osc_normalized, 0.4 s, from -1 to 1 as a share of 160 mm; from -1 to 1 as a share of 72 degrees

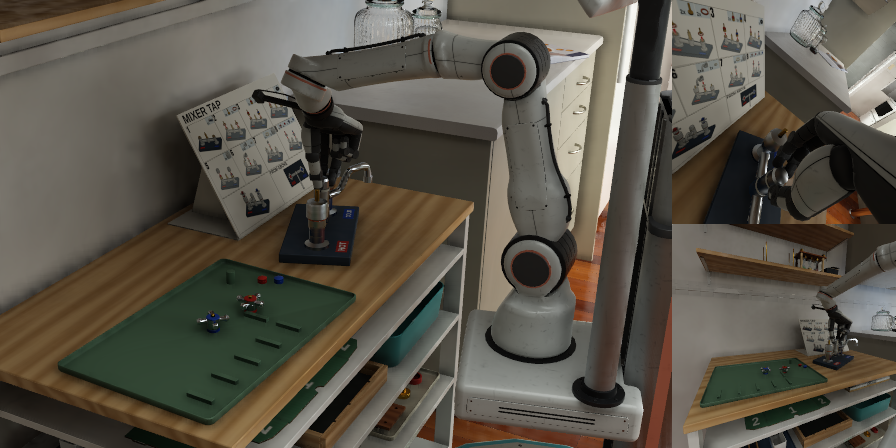R 527 -250 140, 0 0 -100, -17 -99 0, 22, tips 21 42 177, 34 88 179, 8 83 178, -14 61 79, -31 60 72. Base. Camera 106 1601 857, 19 -90 -40, -98 -21 1

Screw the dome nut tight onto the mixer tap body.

[0.000, -0.006, -0.001, 0.000, 0.003, 0.294, 0.56, 0.000, -0.036, 0.002, 0.002, 0.034, 0.002, 0.000, 0.046, 0.002, 0.000, -0.004, 0.007, -0.002, -0.003, 0.006, 0.000, 0.000, 0.000]
